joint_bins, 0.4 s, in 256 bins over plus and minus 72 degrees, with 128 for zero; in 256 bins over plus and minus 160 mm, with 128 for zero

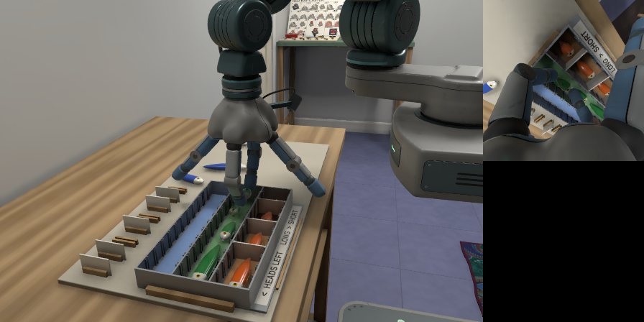R joints 18 -73 23 120 0 37 -34, 411 223 62, 0 0 -100, 2 100 0, 33, tips 0 -26 157, 121 0 141, 0 26 157, -122 0 140. Torso joints 571. Base. Camera 235 796 370, 28 -88 -39, -96 -29 -4

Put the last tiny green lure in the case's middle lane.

132 124 137 125 128 122 129 28 128 128 128 127 128 129 128 127 128 129 128 129 128 128 128 128
